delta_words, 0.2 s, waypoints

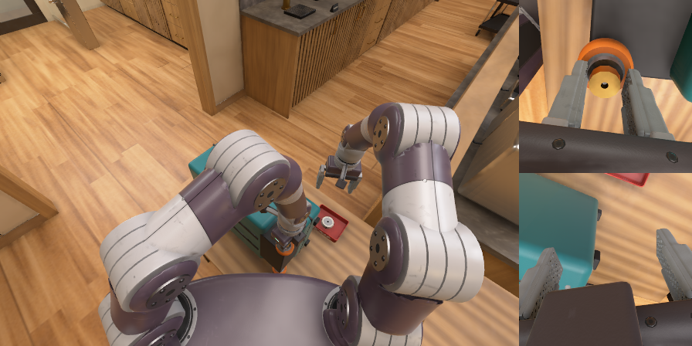R 249 660 435, -1 100 -1, 98 0 -18, 94. L 81 718 265, 0 100 -1, 73 0 69, 35. Base. Camera 1045, 0 80 60, 100 0 0

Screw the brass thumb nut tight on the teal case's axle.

R right 0 L right 0 ccw 27 tipleft 1 B500500500
